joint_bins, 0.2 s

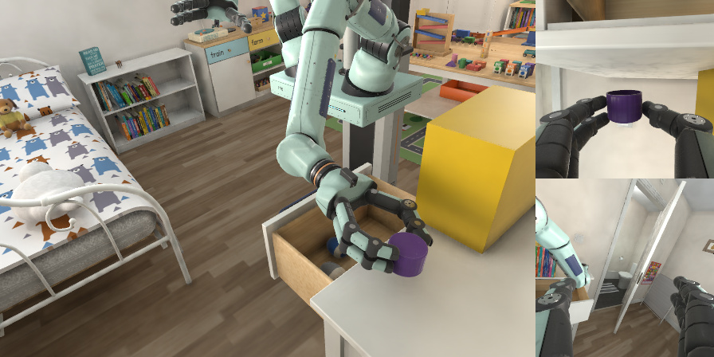R joints -36 12 -16 132 121 50 -104, 562 74 522, 61 79 -7, 77 -57 29, 152, tips 0 -92 177, 15 90 178, -15 90 178. L joints 6 52 -28 87 93 -74 -98, 646 732 267, 12 98 -15, -99 11 -9, 52, tips 0 38 176, 15 -37 178, -15 -36 178. Torso joints 530. Camera 1003 950 681, -43 -70 -56, -80 59 -12

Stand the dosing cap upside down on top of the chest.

128 128 128 128 128 128 128 255 128 128 128 128 128 128 128 128 128 135 139 125 121 114 131 129 62 128 128 128 128 128 128 128 128 128 128
